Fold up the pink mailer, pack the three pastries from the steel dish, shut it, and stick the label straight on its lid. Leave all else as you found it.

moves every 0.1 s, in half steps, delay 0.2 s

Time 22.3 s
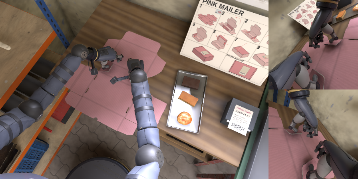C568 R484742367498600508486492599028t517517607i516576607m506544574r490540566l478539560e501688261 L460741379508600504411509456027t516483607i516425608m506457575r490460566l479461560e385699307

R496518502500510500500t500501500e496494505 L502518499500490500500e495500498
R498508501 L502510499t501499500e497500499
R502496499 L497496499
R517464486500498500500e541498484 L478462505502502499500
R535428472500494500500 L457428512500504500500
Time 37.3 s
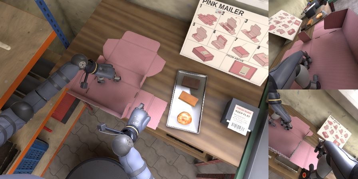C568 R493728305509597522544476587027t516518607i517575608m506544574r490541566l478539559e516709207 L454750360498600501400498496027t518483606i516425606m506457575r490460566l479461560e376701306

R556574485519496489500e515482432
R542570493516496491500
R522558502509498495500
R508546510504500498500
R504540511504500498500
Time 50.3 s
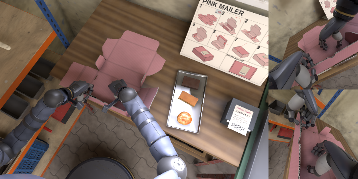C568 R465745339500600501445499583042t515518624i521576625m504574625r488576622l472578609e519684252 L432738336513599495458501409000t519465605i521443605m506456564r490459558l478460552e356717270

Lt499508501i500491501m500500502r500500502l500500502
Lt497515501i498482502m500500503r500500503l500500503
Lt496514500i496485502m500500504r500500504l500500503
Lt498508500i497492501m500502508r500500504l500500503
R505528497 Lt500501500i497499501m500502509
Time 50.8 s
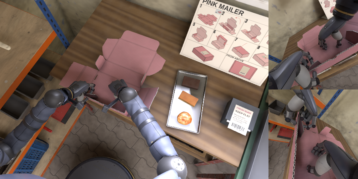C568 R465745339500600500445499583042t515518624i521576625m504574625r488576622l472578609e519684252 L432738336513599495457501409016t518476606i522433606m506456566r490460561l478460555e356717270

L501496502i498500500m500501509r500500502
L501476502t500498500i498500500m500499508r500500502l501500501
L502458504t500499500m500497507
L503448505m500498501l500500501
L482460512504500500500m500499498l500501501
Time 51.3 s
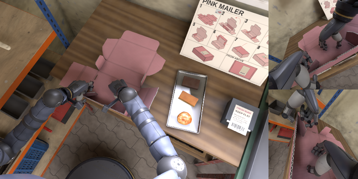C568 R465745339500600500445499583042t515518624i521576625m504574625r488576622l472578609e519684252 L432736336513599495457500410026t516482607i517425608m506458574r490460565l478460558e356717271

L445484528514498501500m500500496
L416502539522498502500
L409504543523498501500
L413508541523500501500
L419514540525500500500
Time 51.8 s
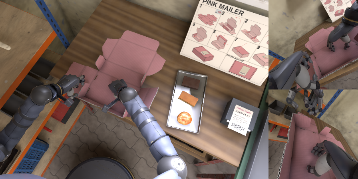C568 R465745339500600500445499583042t515518624i521576625m504574625r488576622l472578609e519684252 L422727341512599504458509410026t516482607i516425607m506456575r490460566l478461559e348714271

L425526539524500498500
L433544537523500496500
Rt500503500 L444562535521502493500
L452574533520504491500
L467570527517504493500
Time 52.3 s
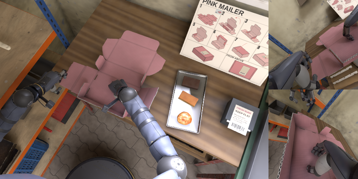C568 R465745339500600500445500583042t515518624i521575625m504574625r488576622l472578609e519684252 L400732352514595526459530414026t516482607i516425607m506456574r490460566l478461559e330707260

L486554517510502497500
Rt500504500 L501542511505500497500
R506528494i500498500 L507538508
L504532507504500498500
L503518505
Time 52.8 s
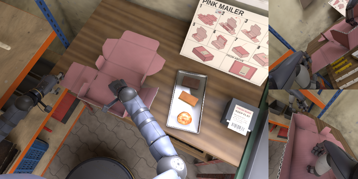C568 R465745339500600500445500583042t515518624i521575625m504574625r488576622l472578609e519684252 L392746357519591537458542419026t516482607i516425607m506456574r490460566l478461559e328706255

L502508504
hold
L502502504
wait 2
L507502517
L513502527
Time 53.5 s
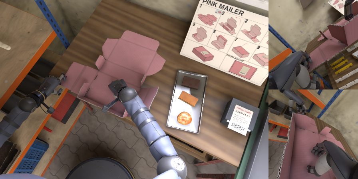C568 R465745339500600500445499583042t515518624i521575625m504574625r488576622l472578609e519684252 L393751358520590539459544420026t516482607i516425607m506456574r490460566l478461559e330707255

L516504533
L515500531498502501500
L512482523495510503500
L511462512489520506500
L516448505485534510500
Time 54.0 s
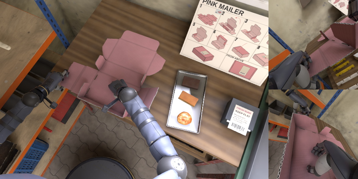C568 R465745339500600500445499583042t515518624i521576625m504574625r488576622l472578609e519684252 L396751364521590538457543421026t516482607i516425607m506456574r490460566l478461559e332708261

L528442501483546514500
Ri500498500 L538438498480554518500e449368635
L543436495479556520500e485390618
L553434494484558520500e518436591
L565434490487556518500t499499499e542478573
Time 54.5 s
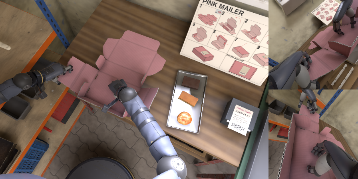C568 R465745339500600501445499583042t515518624i520576625m504574625r488576622l472578609e519684252 L403736363519597517425525438027t517482607i516425607m506456574r490460566l478461559e316684288

L574440485490548515500
L579448482492538511500
Rt500502500 L582460478495526507500t500499499
L583472477497514504500
L579484477497502504500
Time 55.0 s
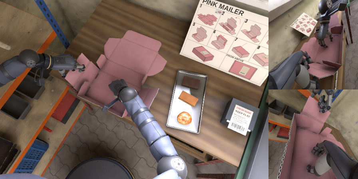C568 R466745339500600501445499583041t515519624i520576625m504574625r488576622l472578609e519684252 L420720358508600503404508474026t516482606i516425607m506456574r490460566l478461559e326678307

R505528493 L573494478497490504500t502499500
Rt500503500 L566508482499474503500m500501500
L559522486500460500500
L545534491500452500500t500499500
L534538495500450500500
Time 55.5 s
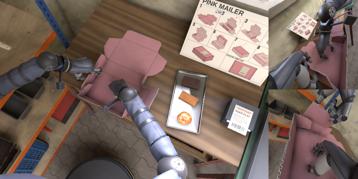C568 R466745339500600501445499583041t515519624i520576625m504574625r488576622l472578609e519684252 L439718351505600502406505465026t517481606i516425607m506456574r490460566l478461559e341684313

L521530500500462500500
R503528494 L505514504500480500500
L479484516500508500500t502500500
R503528496 L459456525500532500500t504500500
L450442525498540501500
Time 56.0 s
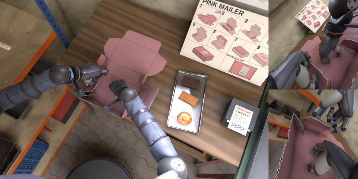C568 R466745339500600501445499583041t515520624i520577625m504574625r488576622l472578609e519685252 L445723349504600503421505439025t514481606i517424608m506457574r490460566l478461559e349692310

L454442521498540501500t501501500
L471462514498526501500
L489484508498512501500t499501501
L498498505
L500502504500500500500t499500500
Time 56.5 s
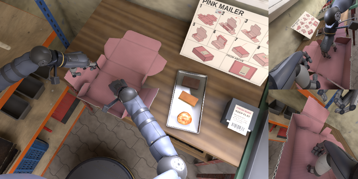C568 R466745339500600501445499583041t515519624i520576625m504574625r488576622l472578609e519684252 L434710354503600501406504466026t517482606i516424608m506457574r490460566l478461559e339680315

hold
hold
R500500496 L512510534508510498500t500496500i500504500
R491476500 L522516565516520496500i501505500
R470472521t500498500i501500500m500501500 L526518577519524494500t501496500i501505500
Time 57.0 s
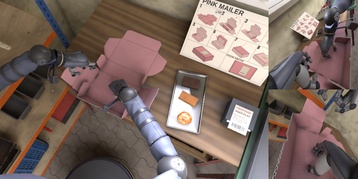C568 R466745339500600500445500583041t515520624i520576625m504574625r488576622l472578609e519684252 L434710355504600502406504467026t516482606i516425608m506457574r490460566l478461559e339680315

R449486532500496500500i500501500e462486539 L524516573521524493500i501505500
R445500528500488500500 L522518570521524493500i500505500
R456506520500484500500 L522520570521524493500t500499500i500505500
R478518510500488500500 L526528568519524494500t500497500i500505500
R497528504 L528532564519522497500t500496500i500505500
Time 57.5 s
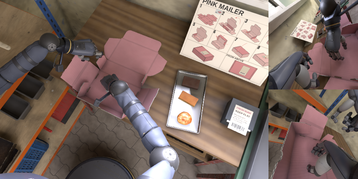C568 R457742344500600499441500581041t515519624i521575625m504575625r488576622l472578609e513682259 L441714373511598517402513488017t517477606i517432608m506457574r490460566l478461559e349681319

R502532499 L528536560519520497500t501496500i501505500
R501532497 L525540559517520498500t501496500i501505500
R503534496 L524546560515520499500t500496500i500505500
R503534496 L523552558515518499500t500496500i500505500
Rt501501501i501503501 L517560539509510500500t500496500i501505500
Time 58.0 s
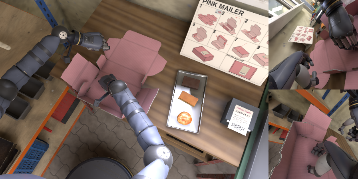C568 R453745346500600501437499578041t514518624i521573625m504575625r488576622l472578609e509683261 L449723392520593530402517514008t518472606i518440608m506457574r490460566l478461559e366681323

Rm500501501 L507564517t500496500i501505500
Ri501504501 L498564505t500496500i501505500
Rt501502501i500505501m500501501 L497560504t500496500
L500540504t500496500
Rm500502501 L501520506t500496500
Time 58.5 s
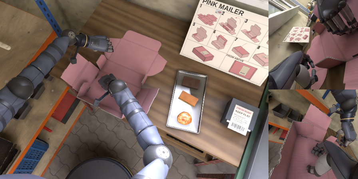C568 R453745346500600500437500578041t515518624i521573625m504575625r488576622l472578609e508683261 L452738398523591533404517521000t518465607i519448608m506457574r490460566l478461559e383680323

Rt501502501i501506501 Lt500496500
Lt500495500
Ri501506501 L500504504500500500500t500497499
Ri500506500 Lt500498498i500503498m500500499r500500499l500500499
Rt501502500i500507500 Lm500500497r500500497l501499498
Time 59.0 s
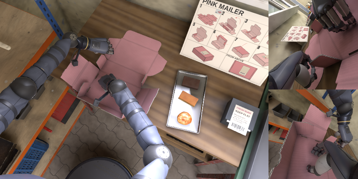C568 R453745346500600500437500578041t515518625i521574625m504575625r488576622l472578609e508683261 L452742398523591534404516521000t517460607i519448608m506457574r490460566l478461559e386680323

Ll501500497
Lm500500497r500500497l501500498
Ri500503501 L498506505m500500497r500499498l500499498
Ri500502501m499502501 Lr500499498
Lm500499498
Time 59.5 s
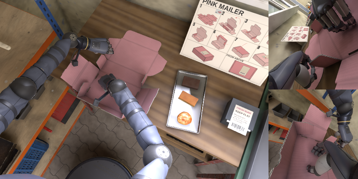C568 R453745346500600500437500578043t515518625i521577625m504575625r488576622l472578609e508683261 L452742398523591534404516521000t517461606i519449608m507457571r490460563l479461556e386680323

hold
Rt502503500i500501501
Ri500501500
Ri500501500 L496504497500502500500
Ri500501500m501502500 L489500481502502499500
L484492470508502498500
Ri500499500 L485482472513504495500
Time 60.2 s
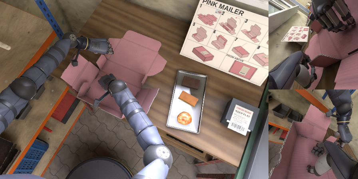C568 R453745346500600500437500578043t515518625i521577626m503575625r488576622l472578609e508683261 L451742398523591534404516521000t517461606i519449608m507456568r490459561l479460555e384681323

L488476477514504492500e430522481
L488476474515504494500t502492495i502508495
Rt502505499 L484478467513506495500t503485490i503515489m500500499r500499498l500500499
Ri500499500 L481480465508506498500t504482488i504518486m500500497l500500498
L479488461503504501500t504482488r500500497
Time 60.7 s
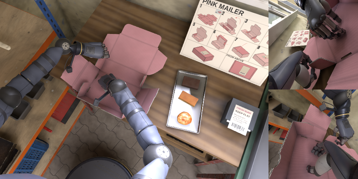C568 R453745346500600500437500578044t515517625i521576625m504576625r488576622l472578609e508683261 L448736391528585544405517526000t517460606i519449608m507456568r490459561l479460555e365689317

L480496459503504501500t504482488m500500497r499499497l500499498
Ri500498500 L480502459501506502500i504517486m500499497l500499498
Rt503506501m499501501 L481510460501506502500t503486491i503513490m500499498
L483516464501504502500
Rt503507501 L483520466501504502500t503485490i503514489m500500501
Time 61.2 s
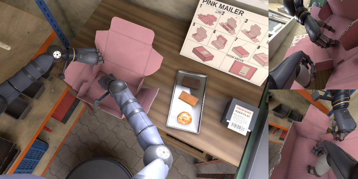C568 R453745346499600501437499578044t515517624i521577625m504576625r488576622l472578609e508683261 L443730380530582548406516531000t517458606i519450608m507455564r490458557l478459552e351690312

Ri499497500 L485524469501504502500t504484489i504515488
Rm500500501 L488524477501504502500t504483489
L495526487m500500499r500499499
L498528496t503487492i503512491m500500497r500499498l500499498
Rt504507499 L500530504t502491494i502508494r500499498
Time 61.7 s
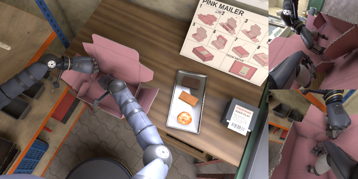C568 R453745346500600500437500578043t514518625i521575625m504576625r488576622l472578609e508683261 L439731370531581549407515535000t517458606i519450608m507455564r490458557l478459552e343691307

Ri501499500m500499500 L499528507t501497497i501503497m500499497r500499498l500499498
L499528507t501501500i501500500r500499498
Lm500500502r500500501l501501501
Rm500498500 Lt501502501i500500501m500502505r500501503l501502503
Ri500500501 L497526504m500502506r500502504l501502504
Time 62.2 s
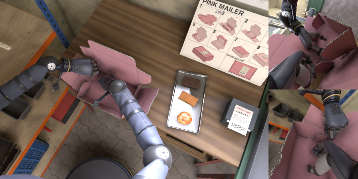C568 R453745346500600501437500578042t515518624i521574625m504576625r488576622l472578609e508683261 L439733370532581550408515535000t517459604i520449606m507454560r490456554l478457550e342692307

Lr500501504
Lm500500503r500501503l501500502
Ri501501500 L498526505499500503500
R504516495t504500500i501508500m500506500r500505499l500505500 Ll500500501
R508472493t504489501i501518500m500515500r500513500l500513500
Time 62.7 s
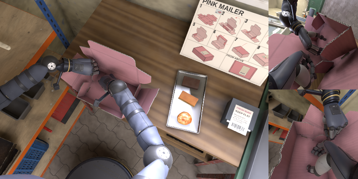C568 R453745346500600501437499578041t515518624i521574626m504575625r488576622l472578609e508683261 L439733370532581550408515535000t517460603i520448605m507456567r490458559l479459554e342692307

R509422495t502475500i501527498m500520500r500517500l500517497 L497524504
R513388499t498474500i500524498m500524500r500525500l500517494e544448506 Li500500502
R517390493t497479498i499512499m500518500
R525404484500504500500t497489498i499503500 L499524503
R540424473500508500500i499500500l499506497
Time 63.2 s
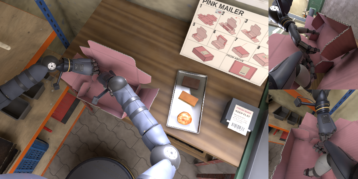C568 R455731344500600500437500578085t518499625i522602625m504596626r488595622l473593608e515678261 L439733370532581550407515535000t517460603i520448605m507456568r490459560l478459555e342692307

R561450457501514502500l499506497
R576470443501520502500l499506497
R584482433499522503500 L499524503
R587486434499522503500
R587490434499522503500e562488409
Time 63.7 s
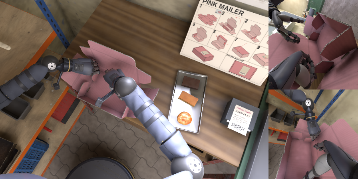C568 R468712334500600502446498584096t515488623i521604625m504606626r488606622l472603603e531671251 L439733370532581550407515535000t517460603i520448605m507456568r490459560l478459555e342692307

R588494436498520505500e556484403
R589500438497518511500e549484398
R592506438495518516500 L497524504
R593508440494518519500
R589512442494516522500
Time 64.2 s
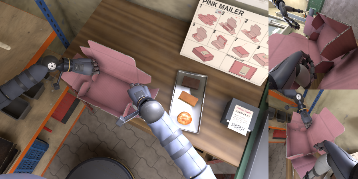C568 R492709315495600503463496593096t515488623i521604625m504606626r488606622l472604602e547668225 L439733370532581550407515535000t517460603i520448605m507456568r490459560l478459555e342692307

R583520448494516522500
R568538458495516523500
R538566474496516525500
R508572493498516522500
R474544512500514509500
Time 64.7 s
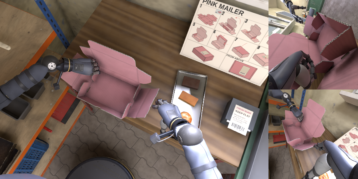C568 R514713299475597501480494598096t515488623i521604625m504606626r488606622l472604602e553663199 L439733370532581550407515535000t517460603i520448605m507456568r490459560l478459555e342692307

R451512522502512499500
R438490525505516493500
R434484525507522487500
R432486526508528486500
R431494529512532484500i501502499
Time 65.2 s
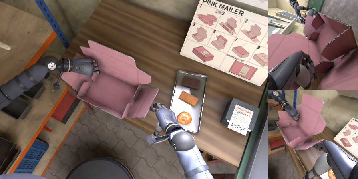C568 R506722301469595507494491599096t515488623i521604625m504606626r488606622l472605602e551669199 L439733370532581550407515535000t517460603i520448605m507456568r490459560l478459555e342692307

R430504530514536481500i501503499e451580548
R431514529517540477500e433592553
R435526527521544475500e410602552
R436534528523546471500i501503499e390602553
R431532533521544468500e379590562
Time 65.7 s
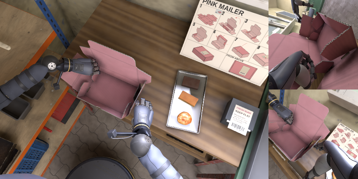C568 R488721308489596525522478595096t515488623i521605625m504606626r488606622l472605602e539688210 L439733370532581550407515535000t517460603i520448605m507456568r490459560l478459555e342692307

R438524532516534471500e391562560
R463514520507516483500i501500500
R487508509 Lt501500502
R497508504499498498500i503499501 Li500501502
hold
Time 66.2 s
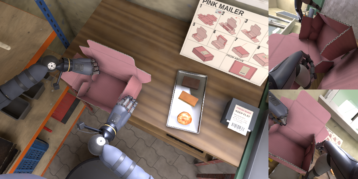C568 R475726315521589539544455578096t515488623i519608623m504606626r488606622l472605602e514707223 L438733370532581550407515535000t517460603i520448605m507456568r490459560l478459555e342692307

R498506505497498499500i504498501
hold
Rt500504501i503496501m500496500r500496500l500497502
R499508507499494498500t500511501i502488501m500488499r500488500l501491505
R500508512503492496500t500508501i501493501m500489500
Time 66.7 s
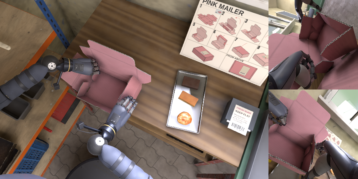C568 R475726315522589540545455577096t515488623i520606624m504606626r488606622l472605602e513707223 L439733370532581550407515535000t517460603i520448605m507456568r490459560l478459555e342692307

R501510513504492495500t500501501i501493501m500495500r500496500l500497502 Li500500502
R501510513503492494500t499506501m500499500r500495500l500496502
R501510513503492496500t500520502i502489502m500496500
R501510513504492495500t501534500i502483502m500492500
R502510512504492495500t502534498i502481501m500492500
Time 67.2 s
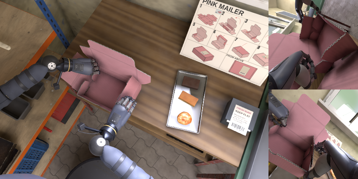C568 R475726316523587545540450577087t515495625i519597625m504595625r488595622l472596607e515706223 L439733370532581550407515535000t517460603i520448605m507456568r490459560l478459555e342692307

R502510512503492496500t501521497i501485500m500493500r500499500l500499500
R501508515503492496500t501516495i501482498m500487499r500491500l500492501
R501508518502490495500t501507497i501487498r500484500l500485501
R498512522490480494500t501500499i502491499r500484500l500485500
R493516524473468492500t500481502i502511500m500512501r500506500l500499500 Lt500501502
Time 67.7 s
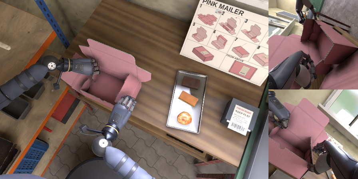C568 R476727318523583550536445576047t515523625i519585626m504586625r488591622l473591608e517706222 L439733370532581550407515535000t517459603i520448605m507456568r490459560l478459555e342692307

R489522526459466488500t501497501i502496500m500497501r500493500l500494500e532460546
R489526526454470487500t501500500m500495500e523458558
R491522521455478488500t500506499i501490499e508464560
R494520515454488491500t501503500i501495500
R498510508451494497500m500499500
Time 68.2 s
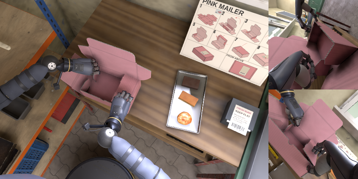C568 R474729323519590538514459590048t515517624i520581626m504580626r488577622l472576610e523698230 L439733370532581550407515535000t517459603i520448605m507456568r490459560l478459555e342692307

R499500503447498504500t501502500
R502494504446494509500
R507494505448490510500r500499500l500499500 L499526503
R509496504464492506500t500496500i500505500m501502501r500503500l500502500
R506502503483496502500t500492500i500509500m500507501r500512500l500513500
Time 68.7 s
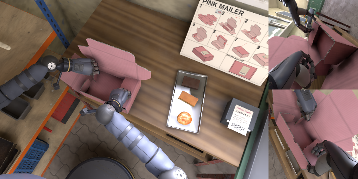C568 R472728323518598495504504600042t515519624i521574625m503576625r488570622l472572609e520690245 L439733370532581550407515535000t517459603i520448605m507456568r490459560l478459555e342692307

Rt500484500i499519499m500518500r500516500l500518500
Rt500485500i499522499m500523500r500520500l501517498
Ri500519498m501522499l501508498 Li500499502
R500504504500500500500i500504500m501517500l500505498 L500504504500500500500
Ri500496501m501512500
